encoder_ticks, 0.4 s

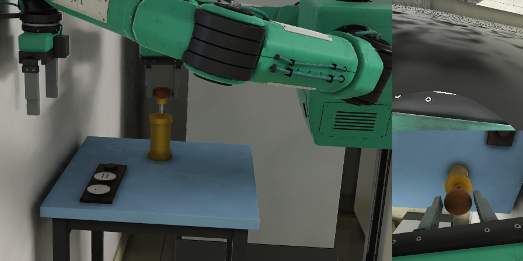R joints 88 35 -79 119 -86 100 160, 471 -102 170, 0 0 -100, 97 25 0, 53. L joints 108 51 -96 86 101 -99 35, 640 352 260, 0 0 -100, 0 -100 0, 110. Torso joints 544. Camera 335 1450 557, 3 -95 -30, -100 -4 4
3049,2447,1154,3401,1065,3180,3863,53,3282,2623,957,3021,3197,919,2450,110,544

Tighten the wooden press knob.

3052,2448,1165,3401,1073,3186,3278,53,3288,2621,959,3016,3201,912,2448,110,538
